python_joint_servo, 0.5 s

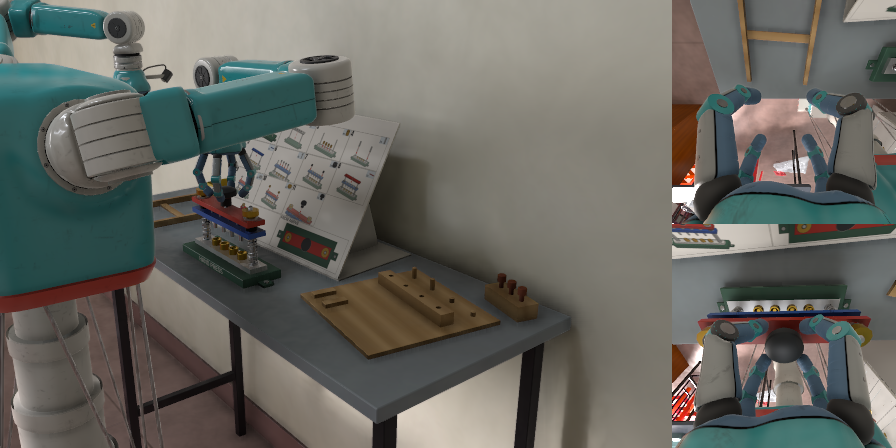R joints 96 25 -73 104 -85 89 55, 352 8 148, 0 0 -100, -73 -68 0, 50, tips 0 -31 123, 31 0 123, 0 32 123, -31 0 123. L joints 113 100 -99 129 -69 84 1, 334 368 219, 0 -1 -100, 70 -71 0, 67, tips 0 40 123, 40 0 123, 0 -40 123, -41 0 123. Torso joints 397. Base. Camera -266 -1102 506, 59 74 -32, 78 -62 -1
right.servo_j([1.671, 0.445, -1.276, 1.819, -1.480, 1.555, 0.956])
right.gripper.move(0.050)
right.move_thumb(0.000, -0.031, 0.123)
right.move_index(0.031, 0.000, 0.123)
right.move_middle(0.000, 0.032, 0.123)
right.move_ring(-0.031, 0.000, 0.123)
left.servo_j([1.976, 1.747, -1.735, 2.244, -1.204, 1.474, 0.025])
left.gripper.move(0.067)
left.move_thumb(0.000, 0.040, 0.123)
left.move_index(0.040, 0.000, 0.123)
left.move_middle(0.000, -0.040, 0.123)
left.move_ring(-0.041, 0.000, 0.123)
torso.move(0.397)
base.move(0.000, 0.000, 0.000)

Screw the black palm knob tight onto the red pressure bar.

right.servo_j([1.644, 0.439, -1.250, 1.818, -1.499, 1.580, -0.080])
right.move_middle(0.000, 0.031, 0.123)
left.move_index(0.041, 0.000, 0.123)
